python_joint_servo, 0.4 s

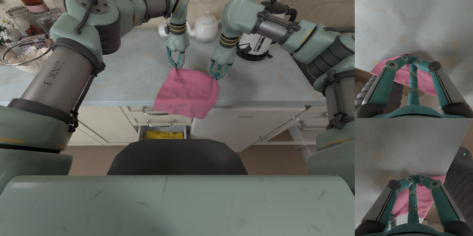R joints 88 33 -84 90 125 -116 -63, 554 -181 969, 3 -2 -100, -93 37 -4, 0, tips 0 -2 147, 4 6 147, -8 1 145. L joints 100 -3 -113 46 -96 97 -15, 622 -4 973, 0 0 -100, 86 -51 0, 0, tips 0 3 147, 7 -3 147, -6 -5 146. Torso joints 368. Base. Head 0 60. Camera 94 -2 1385, 50 0 -87, 0 -100 0
right.servo_j([1.541, 0.577, -1.467, 1.570, 2.180, -2.027, -1.102])
right.gripper.move(0.000)
right.move_thumb(0.000, -0.002, 0.147)
right.move_index(0.004, 0.006, 0.147)
right.move_middle(-0.008, 0.001, 0.145)
left.servo_j([1.746, -0.048, -1.965, 0.798, -1.677, 1.696, -0.268])
left.gripper.move(0.000)
left.move_thumb(0.000, 0.003, 0.147)
left.move_index(0.007, -0.003, 0.147)
left.move_middle(-0.006, -0.005, 0.146)
torso.move(0.368)
base.move(0.000, 0.000, 0.000)
head.move(-0.002, 1.046)

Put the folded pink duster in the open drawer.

right.servo_j([1.644, 0.576, -1.474, 1.557, 2.341, -2.106, -1.141])
right.gripper.move(0.053)
right.move_thumb(0.000, 0.032, 0.118)
right.move_index(-0.033, -0.019, 0.104)
right.move_middle(0.028, -0.016, 0.110)
left.servo_j([1.855, 0.045, -1.934, 0.998, -1.668, 1.727, -0.037])
left.gripper.move(0.053)
left.move_thumb(0.000, -0.030, 0.119)
left.move_index(-0.033, 0.018, 0.105)
left.move_middle(0.032, 0.019, 0.106)
